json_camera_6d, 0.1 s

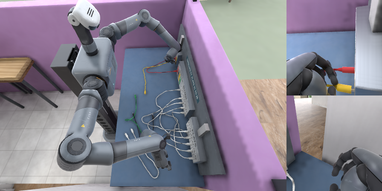R 141 371 754, 44 38 81, 10 88 -47, 6, tips 17 31 108, 25 62 109, 6 44 75, -13 40 66. L 276 -327 1275, 43 44 79, 51 60 -61, 0, tips 13 -38 108, 24 -52 110, 6 -44 70, -13 -41 62. Base. Camera 984, -4 -53 -85
{"right": {"position": [0.141, 0.371, 0.754], "rotation": [0.893, -0.288, -0.346, 0.103, 0.878, -0.467], "gripper": 0.006, "thumb": [0.017, 0.031, 0.108], "index": [0.025, 0.062, 0.109], "middle": [0.006, 0.044, 0.075], "ring": [-0.013, 0.040, 0.066]}, "left": {"position": [0.276, -0.327, 1.275], "rotation": [0.743, -0.668, -0.039, 0.509, 0.602, -0.615], "gripper": 0.000, "thumb": [0.013, -0.038, 0.108], "index": [0.024, -0.052, 0.110], "middle": [0.006, -0.044, 0.070], "ring": [-0.013, -0.041, 0.062]}, "base": [0.000, 0.000, 0.000]}

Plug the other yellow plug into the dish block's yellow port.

{"right": {"position": [0.143, 0.371, 0.755], "rotation": [0.894, -0.288, -0.344, 0.103, 0.878, -0.468], "gripper": 0.006, "thumb": [0.017, 0.030, 0.108], "index": [0.025, 0.063, 0.109], "middle": [0.006, 0.044, 0.074], "ring": [-0.013, 0.040, 0.066]}, "left": {"position": [0.283, -0.326, 1.273], "rotation": [0.742, -0.669, -0.042, 0.506, 0.601, -0.619], "gripper": 0.000, "thumb": [0.018, -0.046, 0.104], "index": [0.023, -0.042, 0.104], "middle": [0.006, -0.044, 0.068], "ring": [-0.013, -0.041, 0.060]}, "base": [0.000, 0.000, 0.000]}
